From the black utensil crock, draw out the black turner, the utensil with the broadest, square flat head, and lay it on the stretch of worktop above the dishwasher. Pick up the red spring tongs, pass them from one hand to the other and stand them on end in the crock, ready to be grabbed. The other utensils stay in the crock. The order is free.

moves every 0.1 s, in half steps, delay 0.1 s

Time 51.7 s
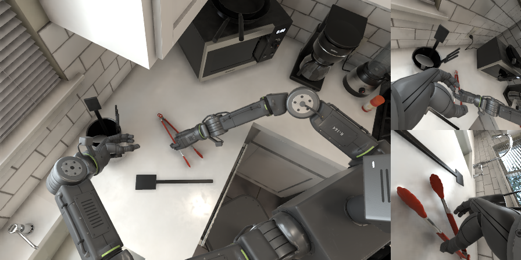C565 R508735341470587538421500438064t513501605i520577605m505578605r491534556l482532550e601655344 L471664310590531531544438435040t513487604i520434605m505434605r491466556l482468550e490638222

R501514504t500504500i500498500m500498500e506542507
R502506501t500510500i500495500m500495500r500500498l500501498
Rt500517499i500491499m500492499r500500497l501500498
Rt500497500i500503500m500501500r500500501l500500501
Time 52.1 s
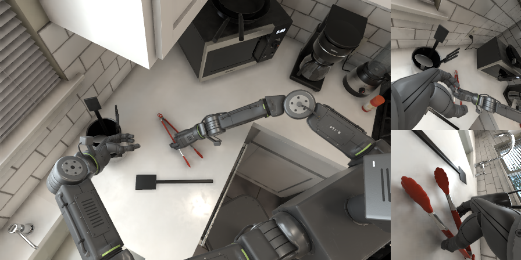C565 R508738342470587538422500438053t513508605i520573606m505574605r492534554l482533549e602660345 L471664310590531531544438435040t513487604i520434605m505434605r491466556l482468550e490638222

Rt500496499i500501500m500498500
Rt500495499m500495500
Rt500497500i500501500m500495500
Rt500498500m500495500
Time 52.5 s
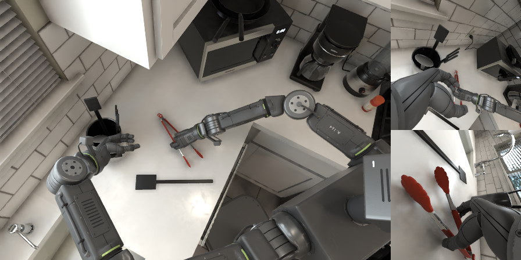C565 R508738342470587538422500438052t513507604i520573606m505570605r492534556l482532550e602660346 L471664310590531531544438435040t513487604i520434605m505434605r491466556l482468550e490638222

Rt500505500i500499500m500499500
Rt500514499i500494500m500496499r500500498l501501498
Rt501520498i500490500m500493499
Rt501517497m500492498r500500497
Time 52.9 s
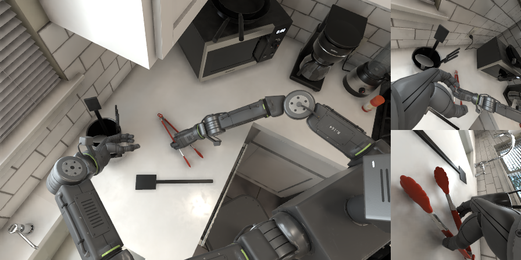C565 R508738342470587538422500438045t513512604i520571606m505569605r492534555l482533549e602660346 L471664310590531531544438435040t513487604i520434605m505434605r491466556l482468550e490638222

Rt501516497i499490499m500488498l501500498
Rt500513497i499489498m500487497r500500498
Ri499490498m500488497r500500498l500500498
Rt499510498i500492499m500490498r500500498l500500498
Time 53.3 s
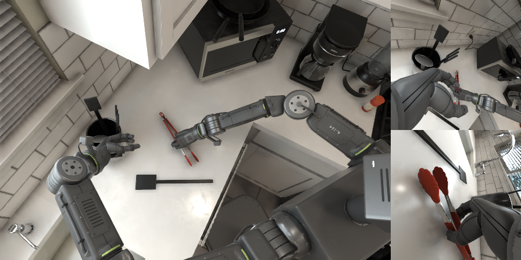C565 R508738342470587538422500438022t514525603i519561605m505559604r492534553l483533547e602660346 L471664310590531531544438435040t513487604i520434605m505434605r491466556l482468550e490638222

Rt499510498i500494499m500492499r500500498l500500498
Rr500500498
Rt500510497i500495499m500493498r500500498l500500498
Rt500510497i500495499m500492498r500500498
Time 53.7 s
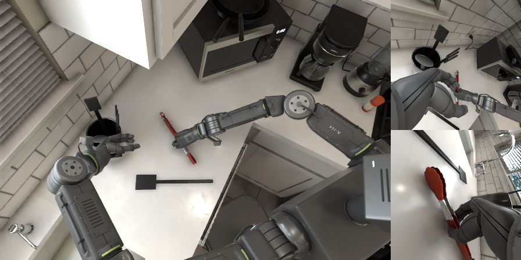C565 R508738342470587538422500438012t513529603i519555604m505554604r492534550l482533545e602660346 L471664310590531531544438435040t513487604i520434605m505434605r491466556l482468550e490638222

Ri500495499r500501498l500501498
Rt499503499i500498500m499496499
Rt499503499i500498500m499496499
Rr500501499l500501499
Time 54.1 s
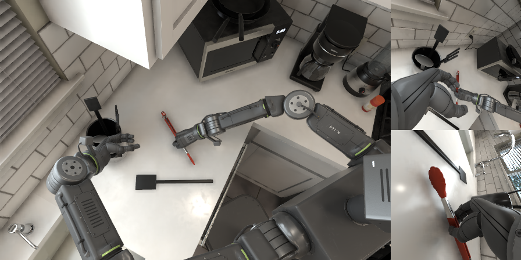C565 R508738342470587538422500438008t513531602i520553604m505551604r492534548l482534543e602660346 L471664310590531531544438435040t513487604i520434605m505434605r491466556l482468550e490638222

Rt499505499
Rt499506499
Rr499501499
Rt499507498m500495498
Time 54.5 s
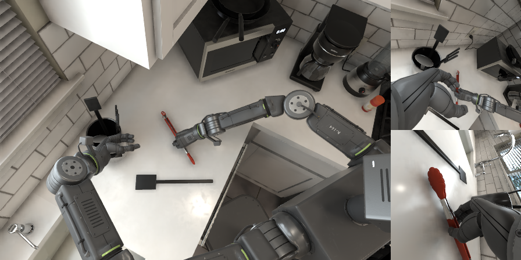C565 R508738342470587538422500438009t513530603i520553604m505551604r492535547l482535542e602660346 L471664310590531531544438435040t513487604i520434605m505434605r491466556l482468550e490638222

Ri500497500
Rt499507498
hold
Ri499497499m500494498
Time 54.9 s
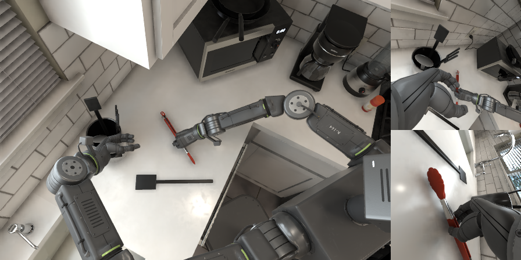C565 R508738342470587538422500438008t513531603i520552605m505551604r491536547l482535542e602660346 L471664310590531531544438435040t513487604i520434605m505434605r491466556l482468550e490638222

Rt500507498
Ri499497499
Rt500508497
R505488496
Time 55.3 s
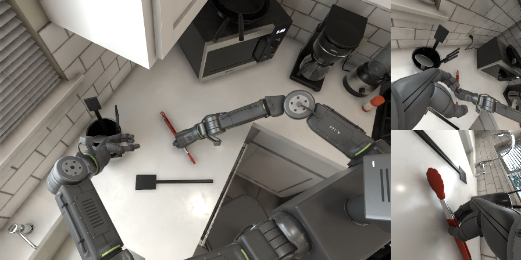C565 R508738342470587538422500438007t513531603i519552604m505550604r491536547l482535542e602660346 L471664310590531531544438435040t513487604i520434605m505434605r491466556l482468550e490638222

R505478496e504496505
R505460496e510492512
R503448497e514490515
R504448499t499509497i500496499m500494498e514492515
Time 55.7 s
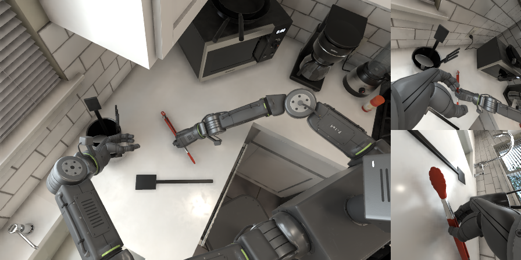C565 R508734342470587538422500438007t513531603i519552604m505550604r491536547l482535542e603658347 L471664310590531531544438435040t513487604i520434605m505434605r491466556l482468550e491638222

R504458499t500510497m500493498e511496511
R506474498t500512496i500495499m499492497e506500507
Rt500513495i499495498m499491496e503502503
R503492497t500514495i499494499m499490496
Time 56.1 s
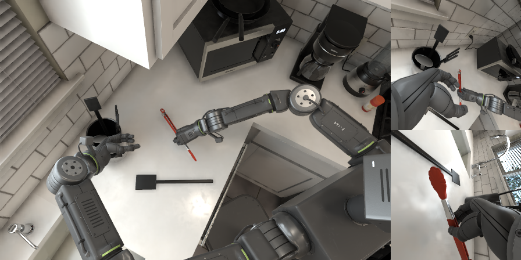C565 R508728342470587538422500438007t513531603i520551605m505550605r491536547l482535542e605657349 L471664310590531531544438435040t513487604i520434605m505434605r491466556l482468550e490638222

Ri499494498
hold
hold
hold
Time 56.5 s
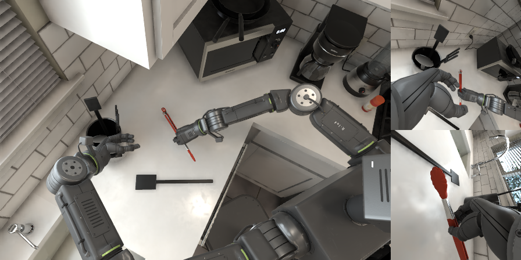C565 R508728342470587538422500438006t513531604i520551605m505549605r491536547l482535542e605657349 L471664310590531531544438435040t513487604i520434605m505434605r491466556l482468550e491638222

hold
R504498499
hold
R504496499
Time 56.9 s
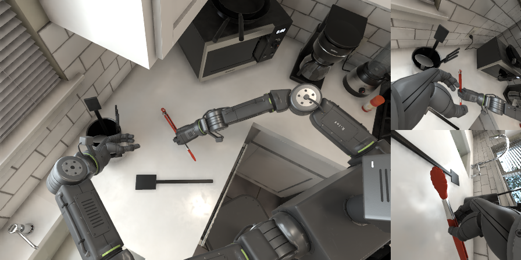C565 R508728342470587538422500438006t513531604i520551605m505549605r491536547l482535542e605657349 L471664310590531531544438435040t513487604i520434605m505434605r491466556l482468550e491638222

R504496499
hold
hold
R505486496499498504500e508510506 Le499496504
R506472492498494509500e517518516
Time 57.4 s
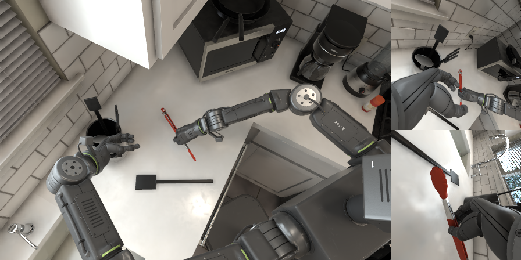C565 R508728342470587538422500438006t513531604i520551605m505549605r491536547l482535542e606657349 L471664310590531531544438435040t513487604i520434605m505434605r491466556l482468550e491638222

R510456485495486520500e542530532
R514448477494476531500e552540537
R518444474491466542500e565556540
R519444470491460548500e571588532
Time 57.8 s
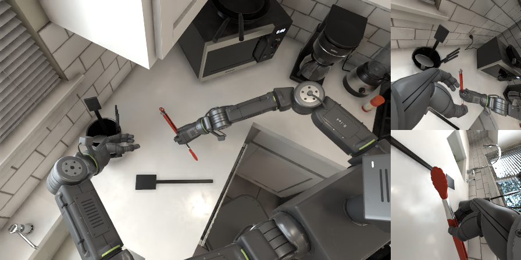C565 R508721339457584532428490431006t513531604i520551605m505549605r491536547l482535542e614662355 L471664310590531531544438435040t513487604i520434605m505434605r491466556l482468550e490638222

R518448468489458551500
R518450468488458553500
R516450467488456555500e545652469
R516450467488456555500
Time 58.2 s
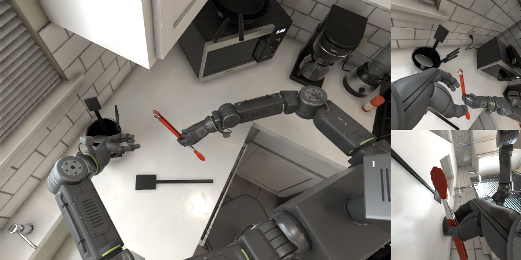C565 R510712333430570514452468418006t513531604i520551605m505549605r491536547l482535542e624683356 L471664310590531531544438435040t513487604i520434605m505434605r491466556l482468550e490638222

R513446463489456557500
R510444460488456555500
R508440456488458555500i500495499m500490495
R505438453488458555500e459540443 L506498498
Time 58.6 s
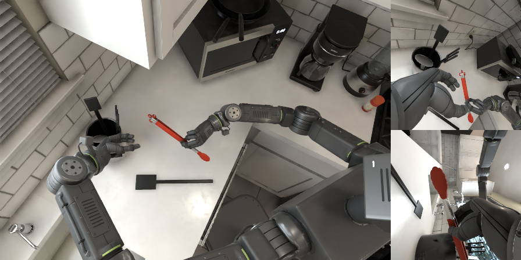C565 R510703327412546490486454413006t513531604i520551605m505549605r491536547l482535542e624699347 L471664310590531531544438435040t513487604i520434605m505434605r491466556l482468550e490638222

R503436451488458555500e450514456 L513494501501504502500
R501436450490458553500e443490466 L521490502502506506500
R501436450491460550500e439474475 L535484507501512510500
R499440452492464546500e441462481 L546480510501516512500
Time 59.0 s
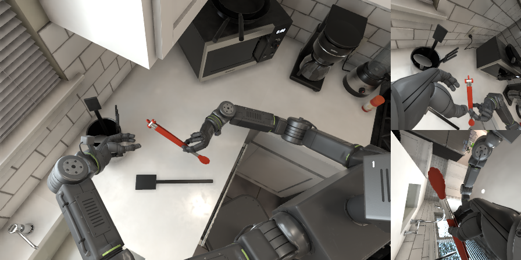C565 R510692318407517466521449417006t513531604i520551605m506549605r491536547l482535542e616700340 L473664310590533529544439434040t513487604i520434605m505434605r491466556l482468550e491637222

R499450461493472535500e448464485 L546480510501516512500
R501462473495480526500e461468488 L538482508501512510500
R501478483 L524488504
hold
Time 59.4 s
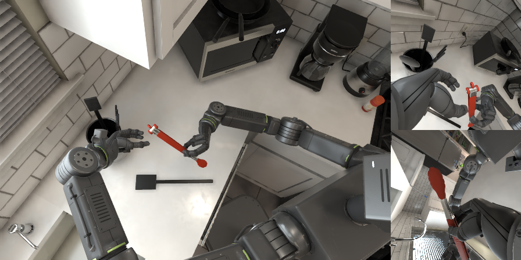C565 R510684312412498452543452423006t513531604i520551605m506549605r491536547l482535542e610695339 L479661312590538522542442430040t513487604i520434605m505434605r491466556l482468550e491635222

hold
L506498498
hold
hold
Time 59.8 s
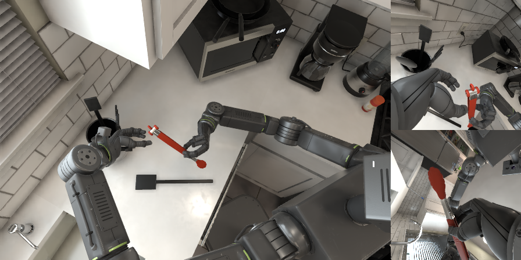C565 R510683311413496451545453424006t513531604i520551605m506549605r491536547l482535542e609695338 L480661312590539521542442430040t513487604i520434605m505434605r491466556l482468550e491635222

L513500501501502502500
L524504504501504502500
L542510509501506504500
L558516513501506504500t500496500i500503500m500503500
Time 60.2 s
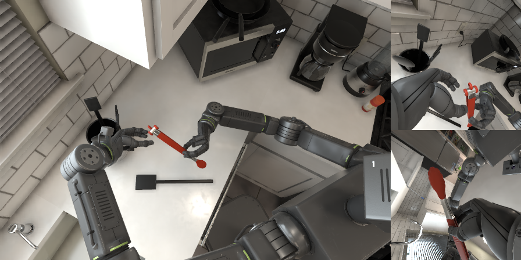C565 R510683311413496451545453424006t513531604i520551605m506549605r491536547l482535542e609695339 L483662313590540520541443429040t513487604i520434605m505434605r491466556l482468550e491635222

L560518512t500494500i500505500m500505500
L553516510501504502500m500505500
L539512506501502502500t500499500i500501500m500501500
L526508503t500494499i500503500m500503499r500500499l500500499
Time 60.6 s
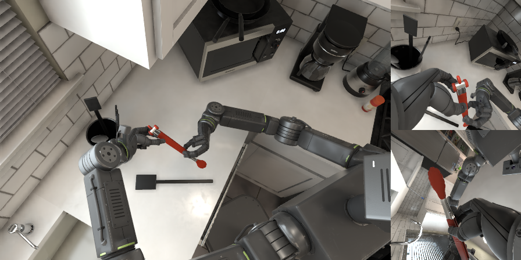C565 R510683311413496451545453424006t513531604i520551605m506549605r491536547l482535542e609695339 L491665315589541518540443428031t513482605i520439605m505439605r491466556l482468550e491636220

Lt500499500i500502500m500501500r501500500l501500500
Lt500495499m500503499r500500499
Lt500501500i500499500m500499500r500500501l500500501
Lt500499500i500502500m500502500
Lt500497501i500505500m500504501
Li500505500
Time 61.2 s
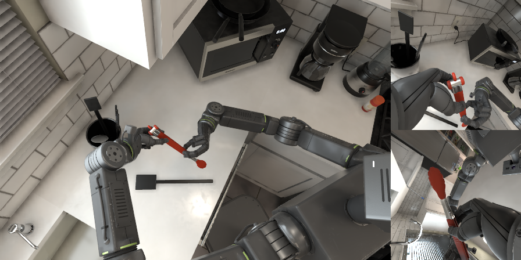C565 R510683311413496451545453424006t513531604i520551605m506549605r491536547l482535542e609695339 L492665315589541518541444428026t513479604i520441605m505441605r492466556l482468550e491637220

Lt500496500i500505500m500505500
Lt500495500i500505500m500505500r500500499
Lt500495500i500505500m500505500
Li500505500m500505500
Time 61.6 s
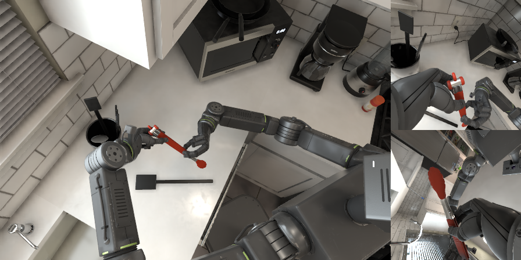C565 R510683311413496451545453424006t513531604i520551605m506549605r491536547l482535542e609695339 L492665315589541518541444428014t513474605i520447605m505447605r492466556l482468550e491637220

Ri499496499m499490494 Lt499500500i500505500m500506500
Lt500495498i500502499m500502499l501500499
Lt501487495i499504498m499504497r500500498l501499498
Lt502479492i499506497m499506496
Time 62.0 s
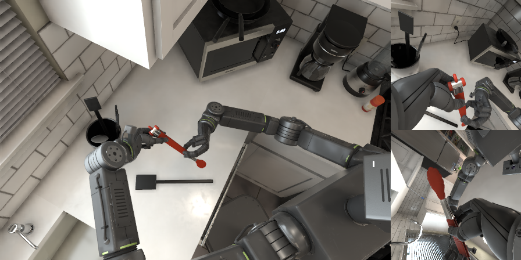C565 R510683311413496451545453424006t513531604i520551605m506549605r491536547l482535542e609695339 L492665315589541518541444428012t513474605i520450605m506450606r492466555l482468550e491637220

Li498507497m499508496r500500497l501500498
Lt502483494i498508497l500500498
Lr500500498
Lr500500498l500500498
